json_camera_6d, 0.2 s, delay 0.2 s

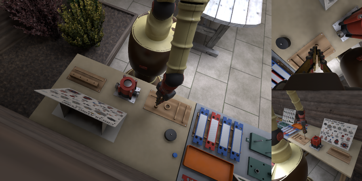R 137 60 903, -8 41 91, -52 -79 31, 4. Base. Camera 1756, 8 -42 -91
{"arm": {"position": [0.137, 0.060, 0.903], "rotation": [-0.850, 0.447, -0.277, -0.520, -0.794, 0.314], "gripper": 0.004}, "base": [0.000, 0.000, 0.000]}

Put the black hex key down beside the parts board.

{"arm": {"position": [0.137, 0.063, 0.910], "rotation": [-0.850, 0.447, -0.278, -0.520, -0.794, 0.314], "gripper": 0.000}, "base": [0.000, 0.000, 0.000]}
